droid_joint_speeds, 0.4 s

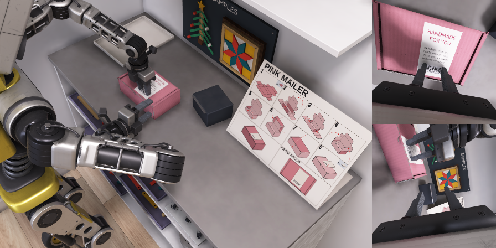R joints 72 44 -125 135 -37 -89 22, 408 -110 138, 97 22 -15, 15 0 99, 50. L joints 98 11 -116 81 99 -67 71, 481 24 83, 6 1 -100, 7 -100 0, 35. Torso joints 459. Base. Camera -37 -866 1090, 40 50 -77, 77 -64 -1

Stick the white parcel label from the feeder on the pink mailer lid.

[0.00, 0.00, 0.00, 0.01, -0.01, -0.02, -0.01, 0.54, 0.11, 0.03, 0.00, 0.07, 0.07, -0.03, 0.01, 0.68, 0.000, 0.000, 0.000, 0.000]
